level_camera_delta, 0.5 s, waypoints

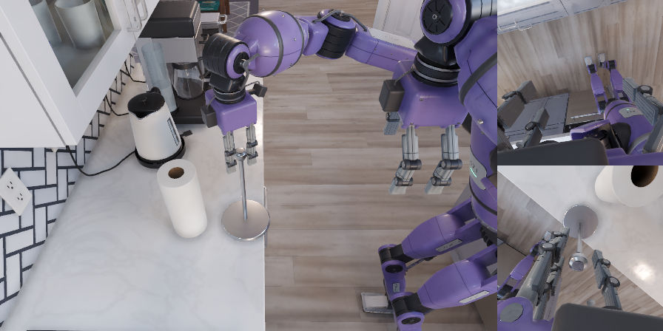R -52 543 565, 0 100 0, -46 0 89, 47. L 242 408 397, 0 100 0, 2 0 100, 128. Camera 828, -3 72 69, 100 4 0

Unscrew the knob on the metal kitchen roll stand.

R498500506500550500500 L500500500
